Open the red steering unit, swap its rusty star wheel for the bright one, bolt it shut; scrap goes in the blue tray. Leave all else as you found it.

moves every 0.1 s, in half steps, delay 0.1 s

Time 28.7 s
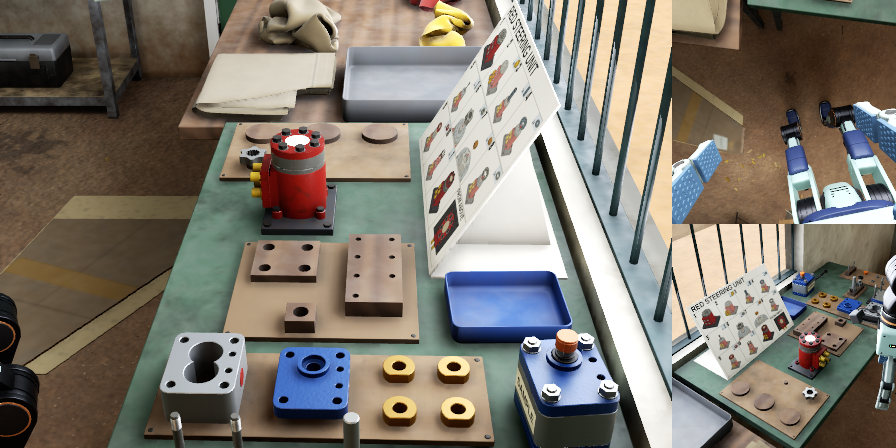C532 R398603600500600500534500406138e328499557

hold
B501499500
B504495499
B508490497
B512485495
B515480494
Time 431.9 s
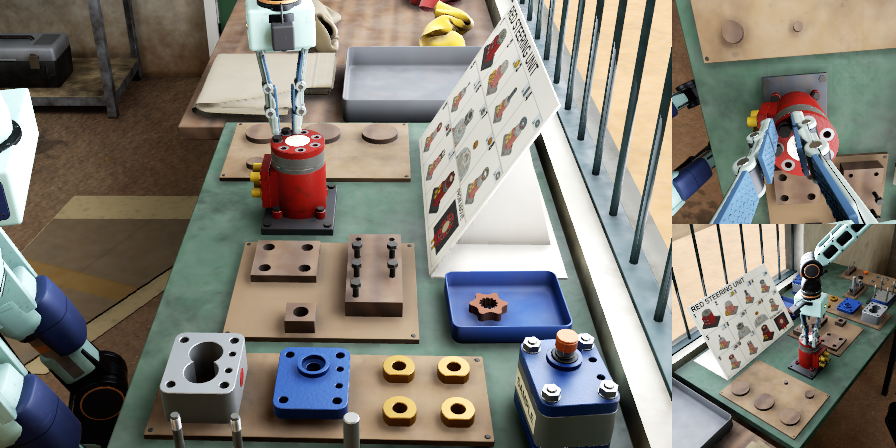C532 R477640547500600499589500546019e421511512

R500500500501480501500
R504500501501570501500
R506502503500612500500
R507500501499618499500
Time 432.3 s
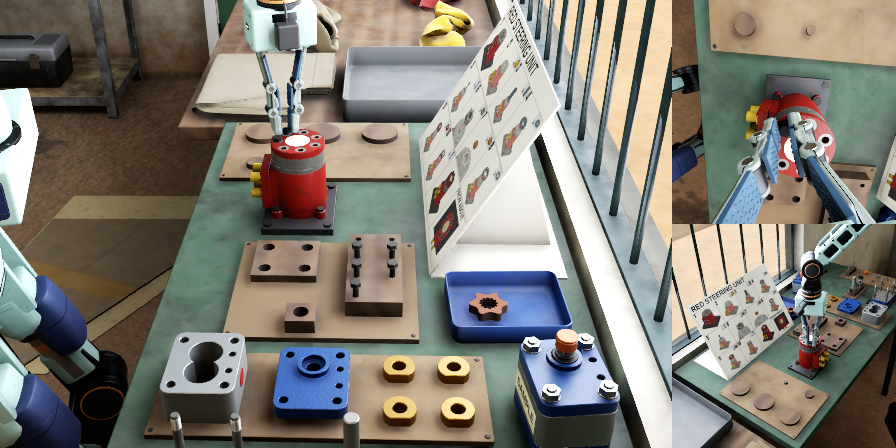C532 R477640547499600500599501511012e421511514

R508500500500620500495
R508500500500620500500
R507500498499618499500
R507500498499618499500e485500533
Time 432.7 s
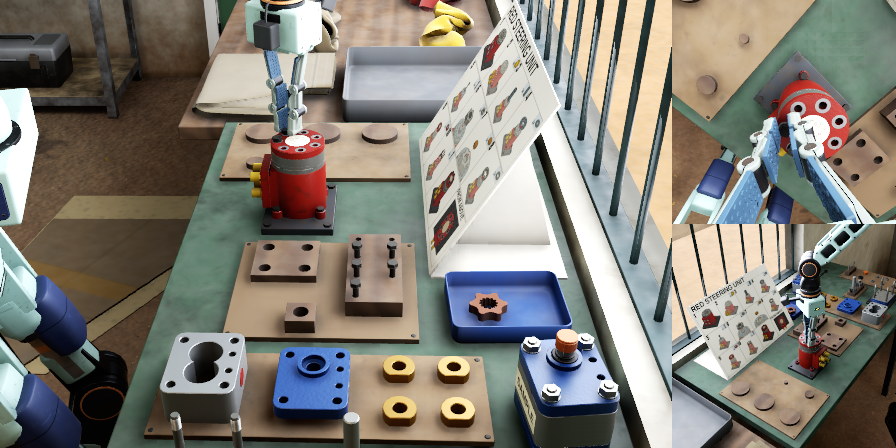C532 R479640546499600500569501428012e419511519

R507500496499616499500
R506500497499612499500
R504500498499568499500
R504500498500524497500
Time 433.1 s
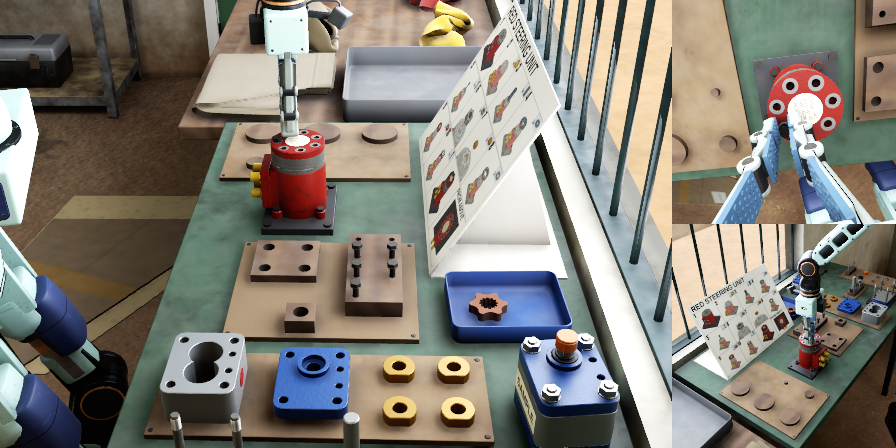C532 R479640545499600500502500400012e417511524

hold
R504500501
R504500501500490500510
R503500503500448500507
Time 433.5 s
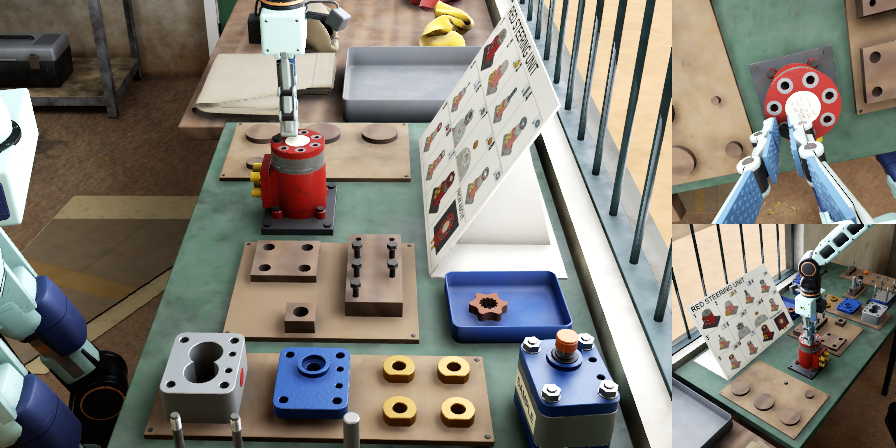C532 R479640545499600500504500400012e417511524

R503500506501404499500
R497500506501384499500
R496500504500380500500
R494500503500380500500
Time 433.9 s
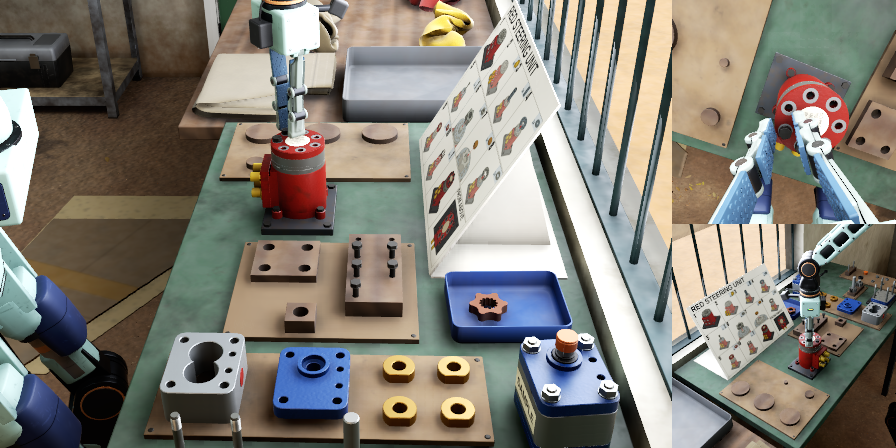C532 R479640547500600500574500433022e419511519

R494500503500384500500
R493500502500382500500
R492500500500380500500
R494500497500382500500
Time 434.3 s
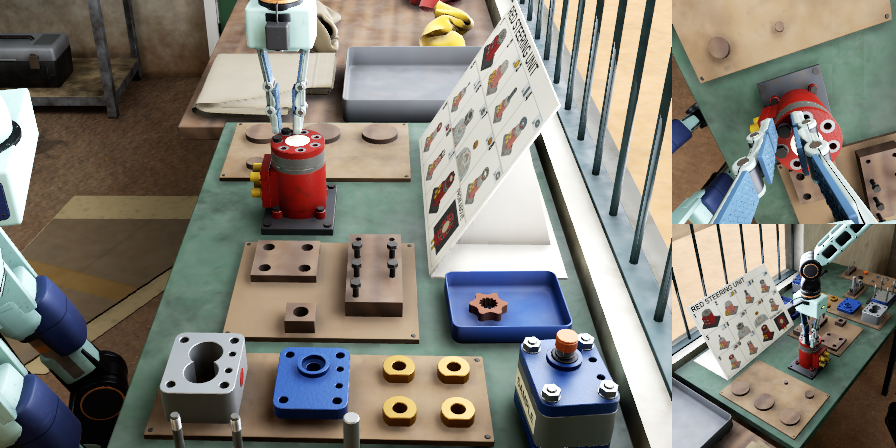C532 R477640547500600500596500527019e420511514

R496500496500398500489
R499500499500482500500
R503500503500570500500
R507500504500612500500
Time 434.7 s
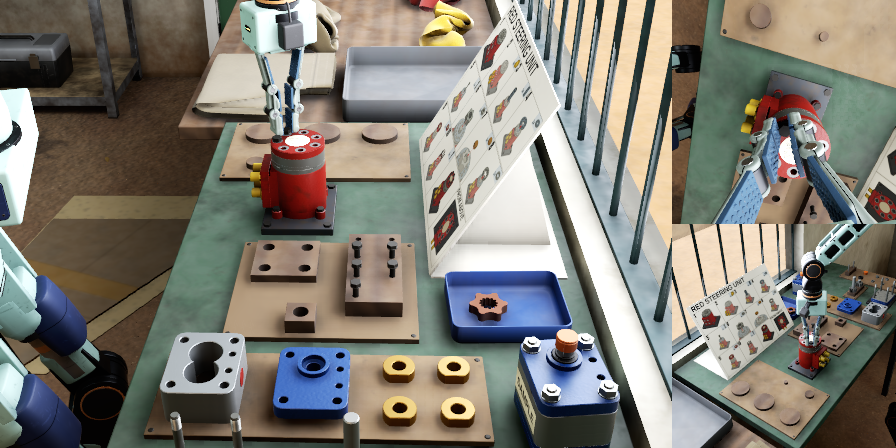C532 R477640547500600499595500531012e421511513

R509500503500618500495
R507500501501620499500
R508500500501618499500
R508500500500620500500
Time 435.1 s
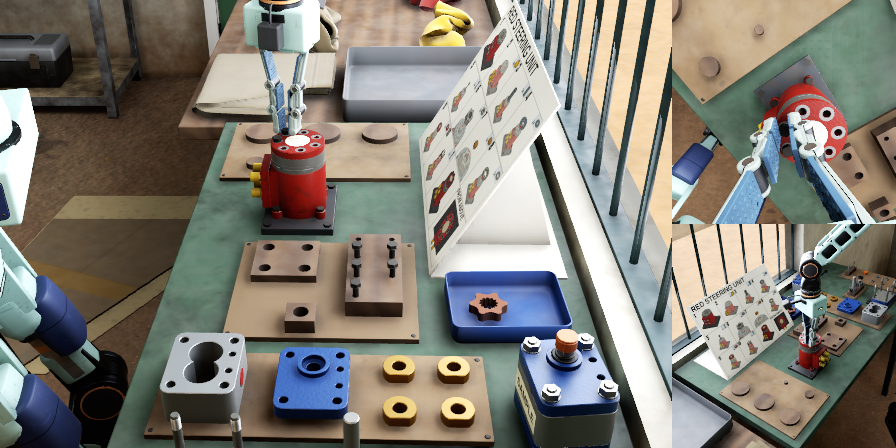C532 R478640546499600500584501446012e419511518

R507500498500620500500
R506500497499618499500
R506500497499608499500e487500532
R506500497499568499500
